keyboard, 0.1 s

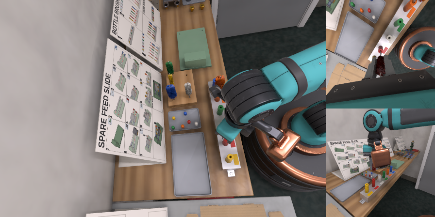R 101 565 184, -2 100 2, 68 0 74, 20. Camera 731, -16 89 44, 98 18 0

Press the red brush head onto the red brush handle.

> f1 w1 x20
